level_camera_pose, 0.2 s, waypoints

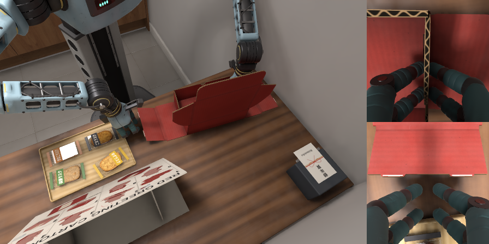R -163 740 404, 24 97 8, 33 0 -94, 12, tips 18 -14 131, 19 14 131, -19 14 131, -19 -14 131. L 229 749 541, 3 99 -10, 95 0 33, 0, tips 18 5 129, 19 -9 132, -19 -8 131, -19 6 130. Base. Camera 774, 3 87 50, 100 -3 0
R459685351524597508533500406012t500500500i500500500m500500500r500500500 L557687385503599490595500533000t500500500i500500500m500500500r500500500 B500500500

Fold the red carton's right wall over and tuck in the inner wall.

R464688352530595511533500406012 L557688385504599490595500533000t500492497i500510496m500509496r500489495
